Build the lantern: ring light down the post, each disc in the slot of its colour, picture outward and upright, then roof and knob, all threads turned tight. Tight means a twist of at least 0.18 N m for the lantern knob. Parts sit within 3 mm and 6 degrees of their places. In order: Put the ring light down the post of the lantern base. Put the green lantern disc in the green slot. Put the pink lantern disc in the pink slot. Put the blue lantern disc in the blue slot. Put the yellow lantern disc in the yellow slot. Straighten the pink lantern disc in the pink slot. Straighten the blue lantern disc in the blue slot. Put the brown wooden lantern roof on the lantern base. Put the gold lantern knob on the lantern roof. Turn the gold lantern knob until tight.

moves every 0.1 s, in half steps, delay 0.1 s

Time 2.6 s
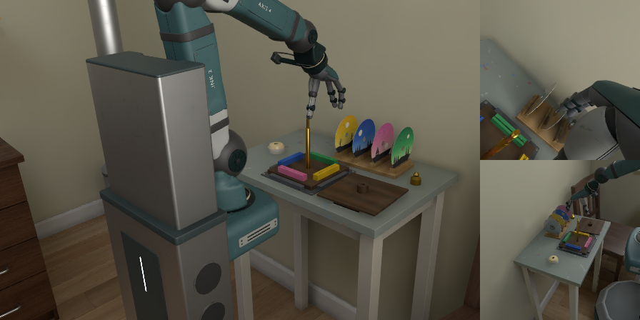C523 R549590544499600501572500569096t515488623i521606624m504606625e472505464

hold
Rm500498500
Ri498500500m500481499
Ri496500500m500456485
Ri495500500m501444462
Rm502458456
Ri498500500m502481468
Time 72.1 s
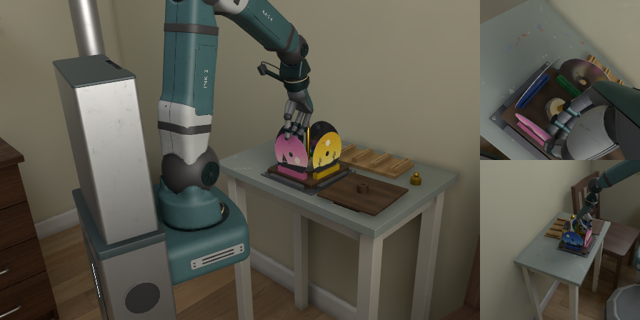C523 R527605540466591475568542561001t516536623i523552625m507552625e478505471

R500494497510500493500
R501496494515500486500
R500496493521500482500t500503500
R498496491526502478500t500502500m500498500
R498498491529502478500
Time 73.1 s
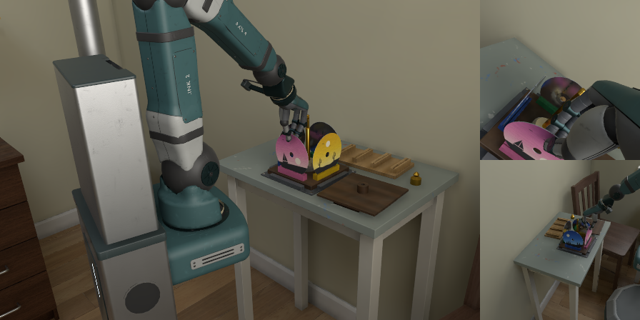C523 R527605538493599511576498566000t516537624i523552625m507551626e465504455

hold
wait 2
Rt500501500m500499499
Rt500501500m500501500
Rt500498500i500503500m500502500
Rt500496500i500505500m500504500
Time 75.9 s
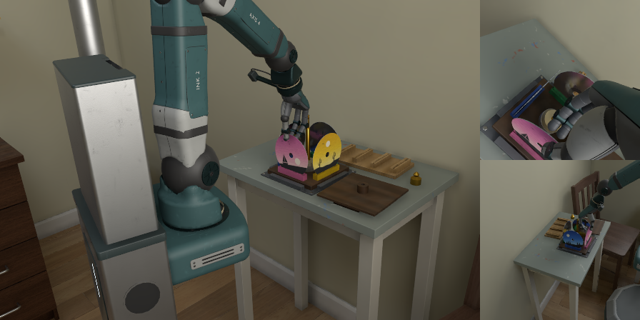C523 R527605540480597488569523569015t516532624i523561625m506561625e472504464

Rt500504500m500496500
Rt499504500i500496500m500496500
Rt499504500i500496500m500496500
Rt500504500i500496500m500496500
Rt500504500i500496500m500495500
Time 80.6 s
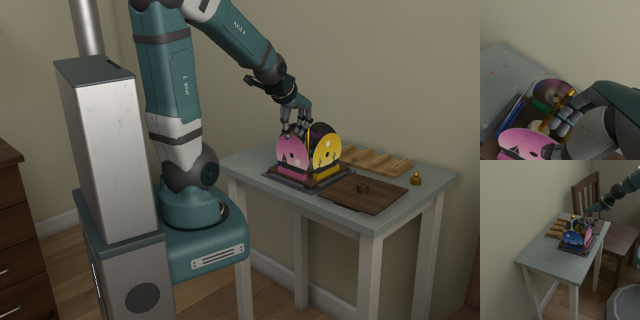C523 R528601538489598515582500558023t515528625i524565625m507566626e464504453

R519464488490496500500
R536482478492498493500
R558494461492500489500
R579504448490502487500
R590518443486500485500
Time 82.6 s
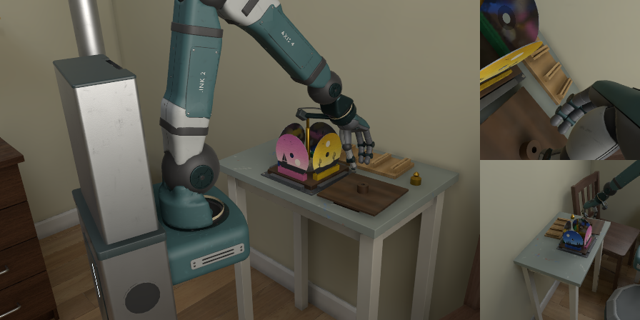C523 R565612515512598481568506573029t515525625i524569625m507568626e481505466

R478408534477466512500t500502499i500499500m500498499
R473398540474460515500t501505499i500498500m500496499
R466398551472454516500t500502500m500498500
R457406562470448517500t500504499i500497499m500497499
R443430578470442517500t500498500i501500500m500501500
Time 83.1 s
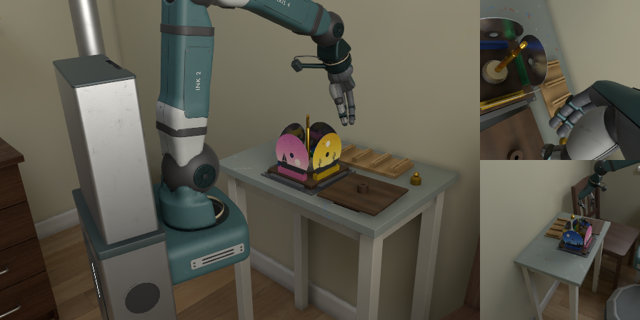C523 R559588524511593464538530588021t515530624i524566625m507564625e477504465

R433458590470436517500t500499500i500499500
R428488597472434516500t500498501
R426512601474436515500
R428538597474438515500
R432556589474440515500
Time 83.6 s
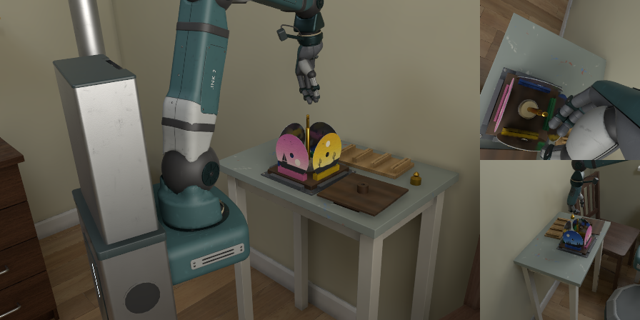C523 R539583550526583450474556579022t515528624i524565625m507565625e486509483

R444566572478450514500
R457564552483460510500
R472548533488472507500
R484530519494484505500
R494514509
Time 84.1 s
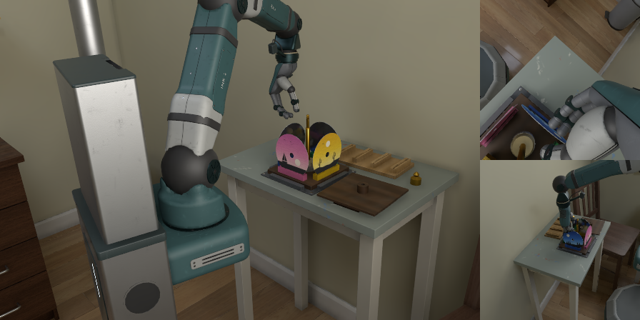C523 R529597563536578448445563556022t515528625i524565625m507565625e490517500

R500504503500498500500
R502500499
hold
R502502499
R500510500
R500518500
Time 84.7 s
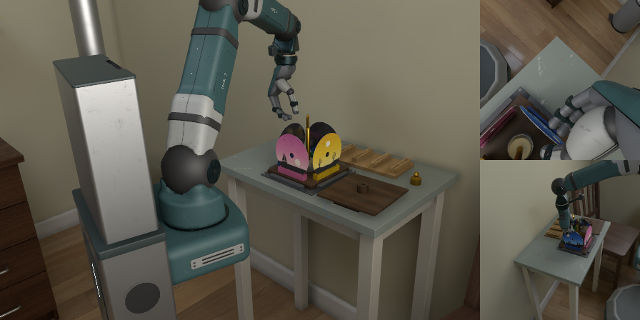C523 R529597564537578449445562555022t515528625i524565625m507565625e490517500

R500526500
R500532500t500506500i500496500m500496500
R500528500
R500520500i500496500m500495500
R500512500t500505500i500496500m500495500
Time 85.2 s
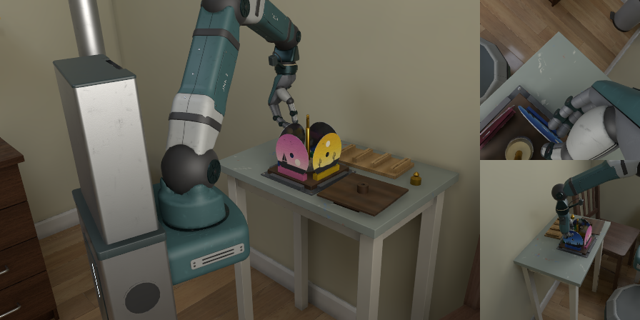C523 R529605564537578449445563555014t515533625i524562625m507562625e491518502

Rt500505500i500496500m500495500
Rt500505500i500495500m500495500
Rt500505500i500495500m500495500
Rt500500499i500495500m499500500
Rt500503499i500498500m500498499
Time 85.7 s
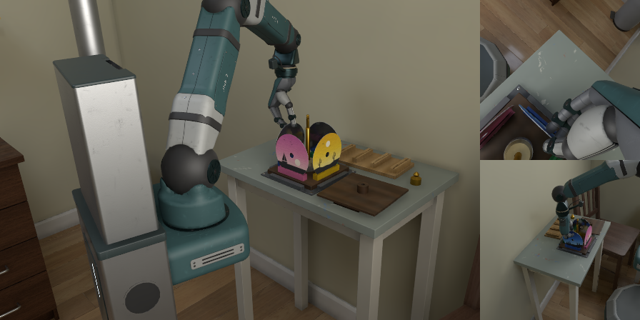C523 R529606564537578449445563555005t515536625i524556626m507557626e491518502

Rt500508497i499499499m499497498
Rt500510498i499499499m500496499
hold
R501496502t501508498i500498499
R504494502m500496498
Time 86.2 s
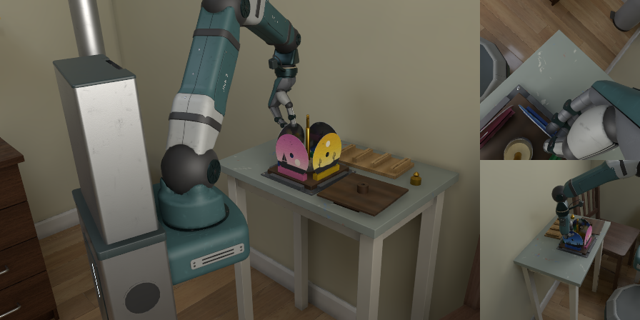C523 R529606564537578449445562555004t515538625i524556625m507557626e491518502

R506492505
R506492505
R500496500503500498500
R495500496508500497500
R491502492509500496500
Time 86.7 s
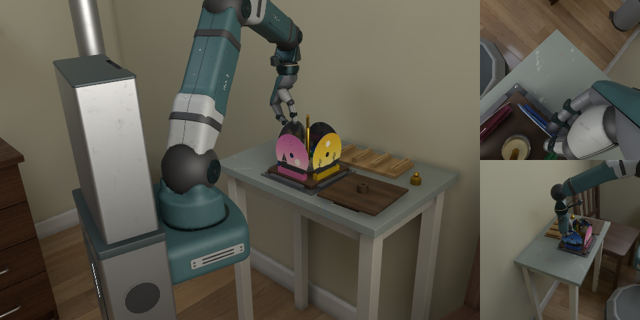C523 R530604565537578450446562557004t515538625i524556625m507558626e490518501

R490504490512500493500
R489504488512500493500m499494497
R489504488512500493500
R494504492511500494500
R496502495508500497500
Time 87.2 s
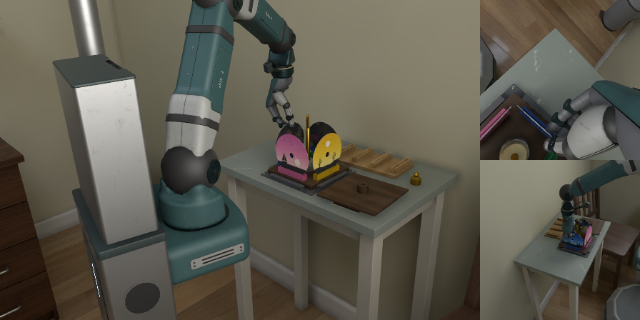C523 R527605563542581459449558563003t515539625i524556625m506557625e486513494

R498502497
hold
hold
R503500498m500496499
R504498499
R504498502500500500500
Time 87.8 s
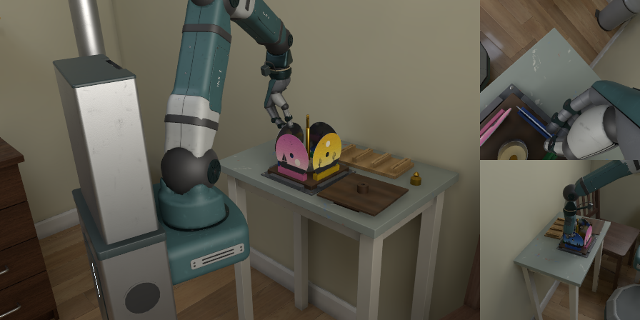C523 R527605562543582461450557565002t515539625i524555625m506556625e486512493

R504498502502500499500
R500500497505500496500
R497502492508500497500
R495502494506500498500
R496502495503500498500
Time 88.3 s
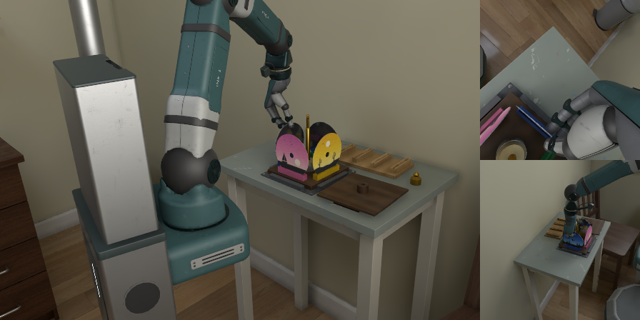C523 R527605562545582464451556567002t515539625i524556625m507556625e484511490

hold
hold
R500504497500500500500
hold
hold
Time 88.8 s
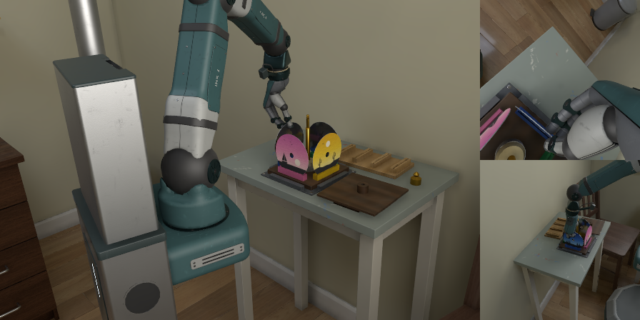C523 R527605562545582466451555568002t515539625i524555625m507556625e484511489

Rt502505499m500497499
Rt501502500i500499500m500499500
Rt500499500i500501500m500501500
Rt500497500i500504500m500504500
R502502499t500495499i500506500m500506500
Rt500494499i500508500m500506500
Ri500504500m500503500
Rt500498500i500501501
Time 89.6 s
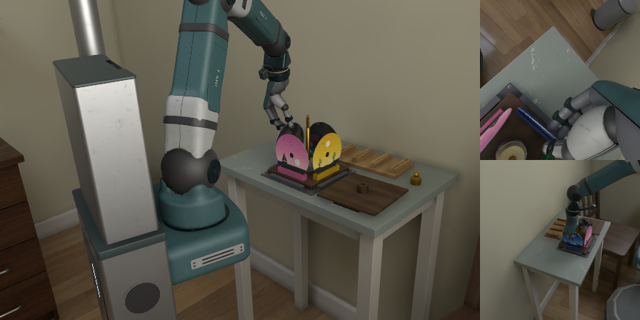C523 R527606562545582466451555568014t515532624i524562625m507562625e484511490

hold
hold
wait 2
Rt500506500i500494500m500495500
hold
Ri500493500m500495500
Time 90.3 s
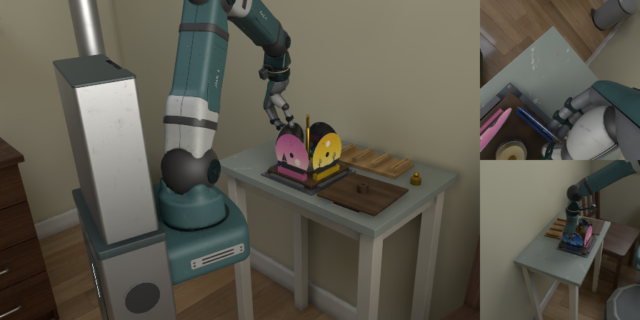C523 R527606562545582466451555568011t515534625i524559626m507560625e484511490

Rt500505500i500493499m500495500
Rt500505500m500495500
Rt500500499i500499499m500495500
Rt501504498i499497499m500499499
Rt501508497i499496499m499498498
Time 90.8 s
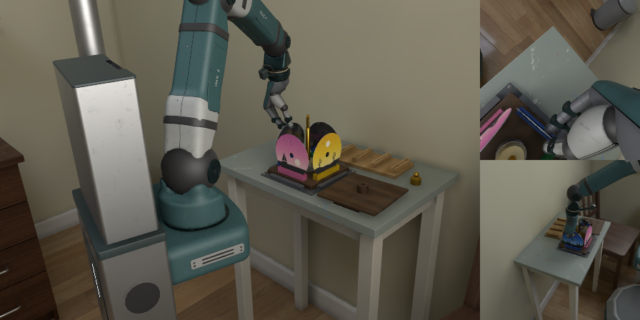C523 R527606562545582466451555568003t515535625i524554626m507554626e484511490

Rm499499498
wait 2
R503498500
R503496500
R506496501
R504496499502498499500
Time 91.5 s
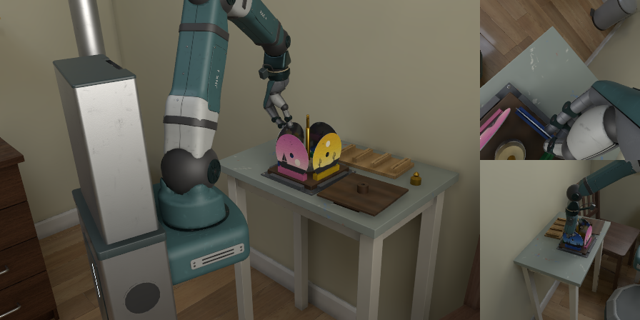C523 R527605562545582466451555568002t515537624i525553626m506555625e484511490

R500498497503498498500
R496500495506500498500
R495504494508500497500
R494504492509500496500
R497504492
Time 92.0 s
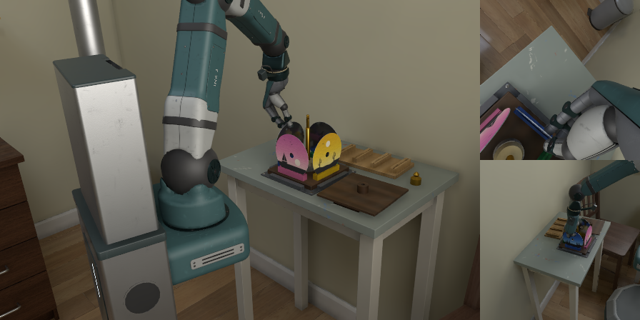C523 R526605561547583469452553570002t515537624i525553626m506554625e483510487

R499502496503498498500
Rt500506498m500499500
hold
R500502497500500500500
hold
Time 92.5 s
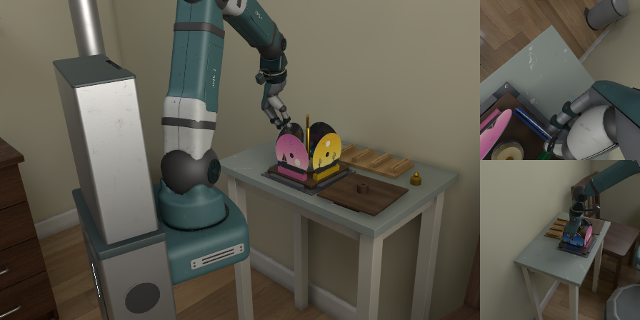C523 R526606561549583473452552571001t515537624i525553626m506554625e482509485

hold
R503502500
Rt500505499i499497499
Rt500502500i500499500
R502502499t500499500i500501500m500501500
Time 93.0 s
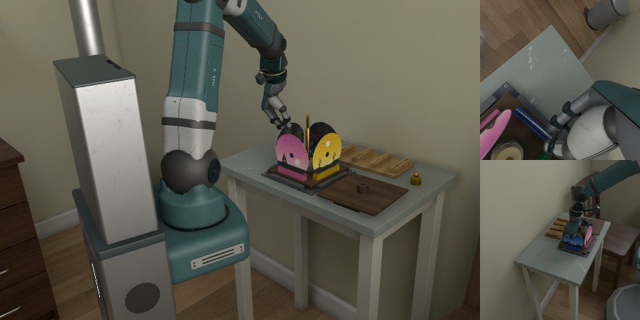C523 R526606561549583473452551571002t514536625i524553626m506554625e482509485

Rt500497500i500504500m500504500
Rt500495499i501506500m500506500
Rt501494500i501510500m500506501
Rt501498500i499507500
Rm500503500
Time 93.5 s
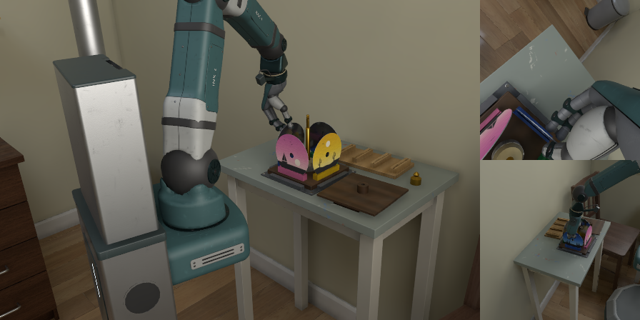C523 R526606561549583473452552571014t515531624i525560626m506560625e482509485

Ri499500500
hold
hold
R500488500t500497500i500503500m500503501
R500472500500502500500t500494500i500506500m500506501
R502452499503506500500t500488500i500512500m500512500
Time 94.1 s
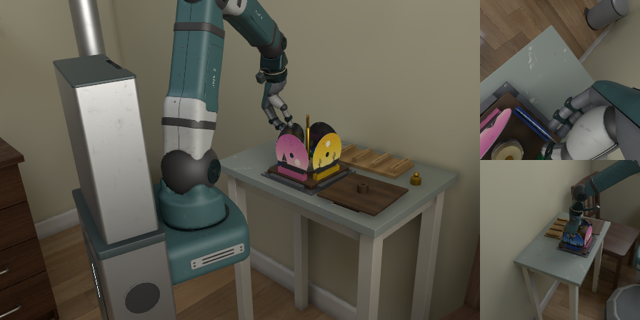C523 R526603561549583472453551572020t515529624i524564626m506565626e481508484

R505434496507512500500
R514422485510524500500
R526420471516536501500
R546436451518546501500
R561460432518552501500
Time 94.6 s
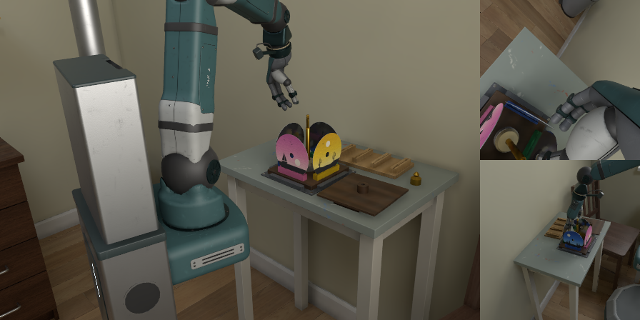C523 R531584555541586470474542587040t515520624i524574626m506574625e477505472

R574482419518556501500
R583498410517558500500
R585518406520560500500
R582534409522562499500
R577554412523560498500
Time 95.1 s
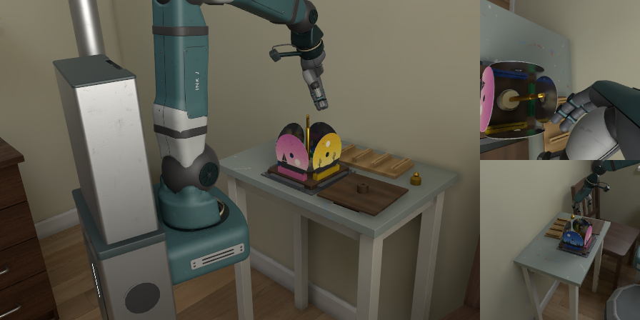C523 R551586532522593469527524593040t515519624i524574626m506574625e473504463

R569572418522556496500
R558588431522550496500
R547596442522544496500
R537594452519536496500
R528582464516530495500
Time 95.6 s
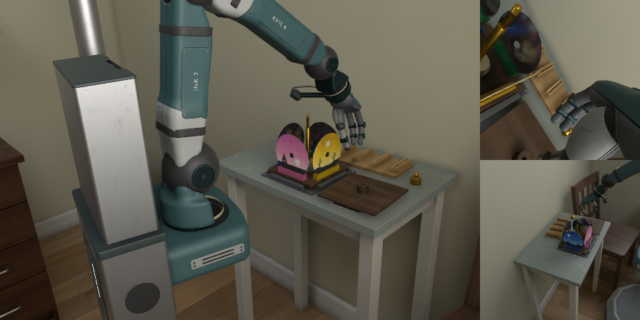C523 R563606517513597480564507577040t515519624i524574626m506574625e476504464

R519558476512520496500
R511536484506512498500
R506516491
hold
R499502498
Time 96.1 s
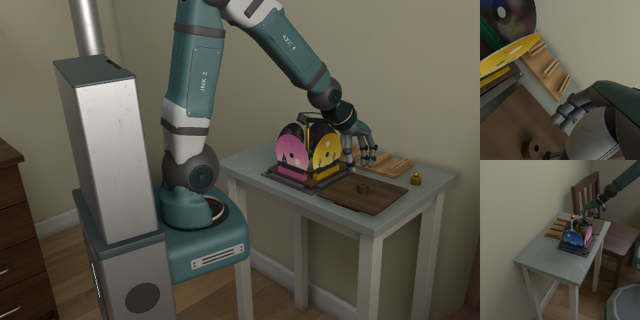C523 R567618513513598486574500567040t515519624i524574626m506574625e484506468

hold
R500502500
R503514498
R505528496500502500500
R507544492
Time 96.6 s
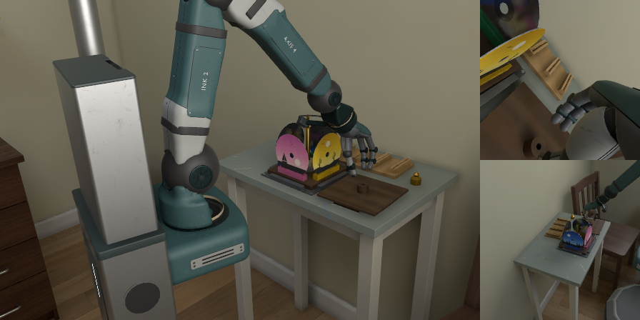C523 R567620512513598486574500567040t515519624i524574626m506574625e485506468

R508554491500502500500t500506500i500494500m500496500
R507544492500502500500
R504528495t500506500i500493499m500496500
R500514497t500505500i500493499m500496500
R500504500t500504500i500494500m500496500
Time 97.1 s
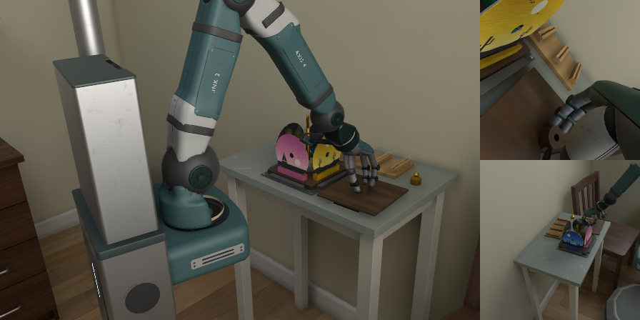C523 R569630511513598485575500566029t515525624i524567625m506570625e494509472

Rt500504500m500496500
Rt500499500i500501500m500496500
Rm500496500
Rm500496500
Rm500495500
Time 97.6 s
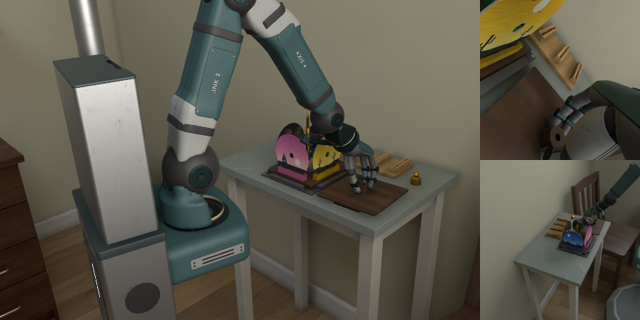C523 R569631511513598485575500566024t515525625i524565625m506564625e494509472

Rt500505499i500499500m500499500
R500498500t501509498i499496499m500499499
R500488500i499497499
R500472500t500507499m500497499
R500448500i500496499m500496498
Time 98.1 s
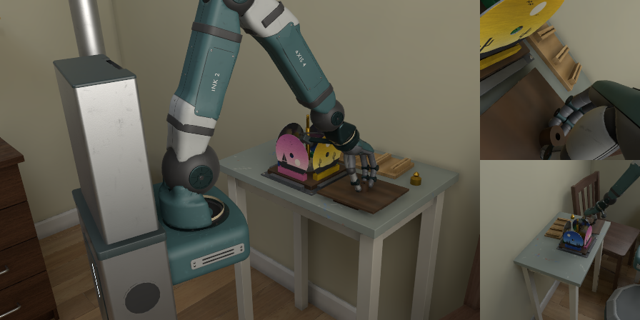C523 R569628511513598485575500566022t515528624i523565625m506564625e492508471

R500426500t500508498m500495498
R500402500t500509498i500495499m500494498
R498386501t500511497i499495499
R492380509500496500500t501512497i499494499m500494498
R482382523500492500500t501513496
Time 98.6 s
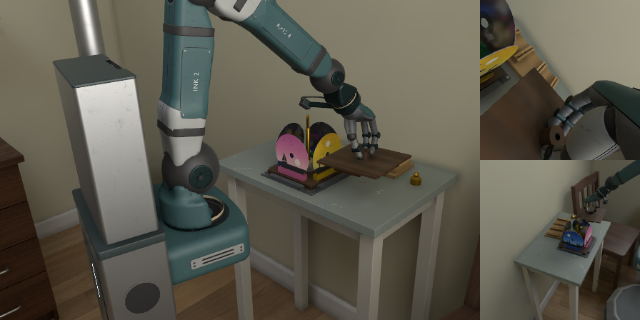C523 R568601512513598485574500567020t515528624i524564625m506564625e474504462

R467400542500486500500m500493497
R452422563500480500500t501512497i499494498
R438452581500474500500
R428478594500470500500
R426496601501468502500
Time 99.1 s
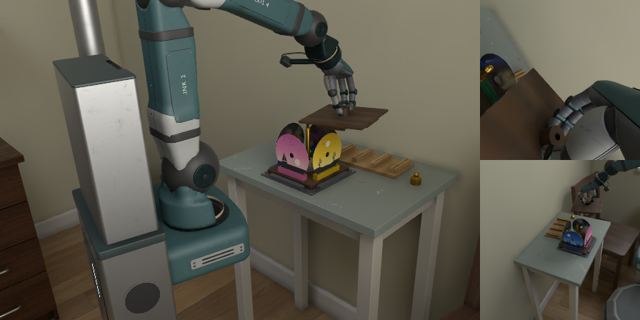C523 R554583529516598488559500581020t515528624i524563625m507563625e466504457

R426506601501470502500
R435510586501474502500
R448512567501480502500
R467516542501488502500
R481520522500494500500
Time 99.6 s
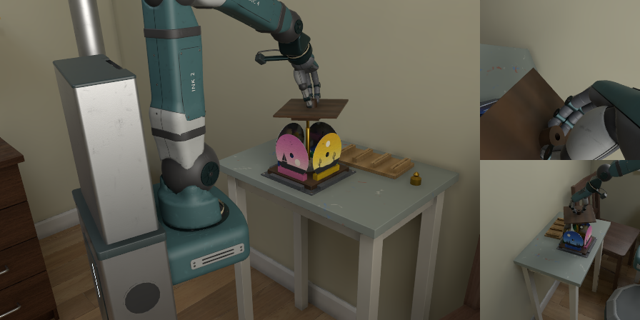C523 R540585548518598491541501591020t515528624i524563625m507563625e470504460

R490514510
hold
R498500501
hold
R500500500501502502500
R500504500502506503500
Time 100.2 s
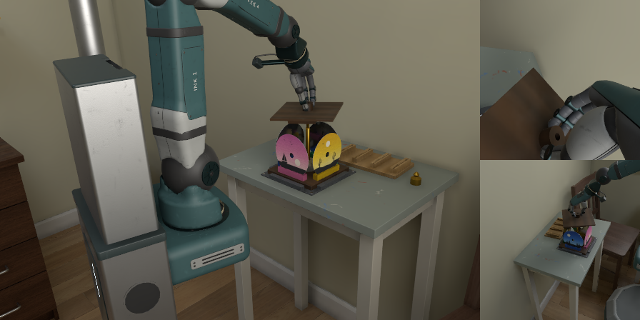C523 R539587549518598492540500592020t515528624i524563625m507563625e470504461

R502510499506510505500
R502512499
R500512500501502502500
R500510500
R500508500
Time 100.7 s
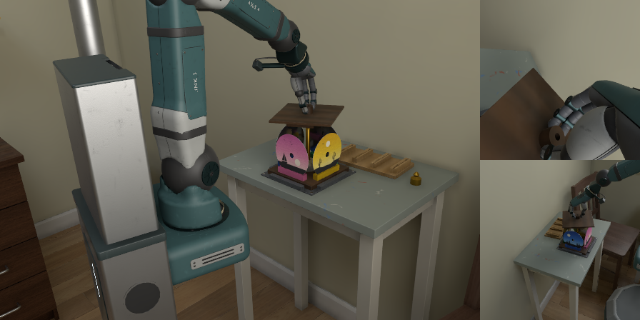C523 R539590550515599494545499589020t515528624i524563625m507563625e471504462

hold
hold
hold
R500506500501502502500t501511497i499496499m499496498
R502512499501504502500t501510498m499496499
R503510500504510505500t501509498i499497499
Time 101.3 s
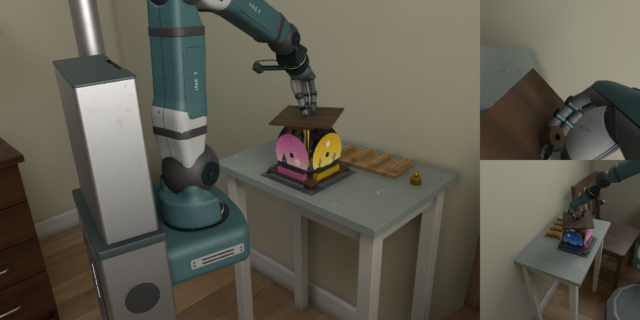C523 R539591550514599494546499589020t515528624i524563625m507563625e471504462

R502504499506518511500t500508498
R503504498509526516500t500507498
R503506498513532518500i500497499m500496498
R503506498516534518500
R502506496516534518500t501507499
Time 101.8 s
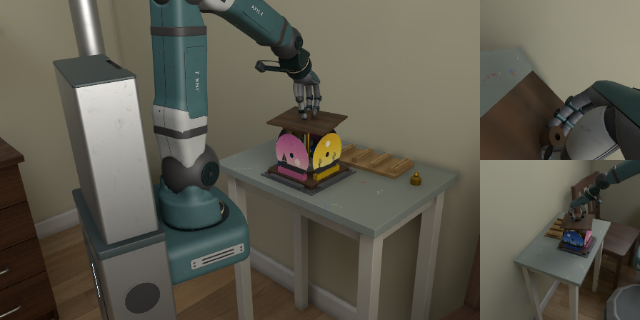C523 R540593549501600501564499577021t515528624i524564625m506563625e472504463

R502506496515530516500m500497499
R503506498513524510500
R502506499509514506500
R500508497504508502500
R499510498501502502500
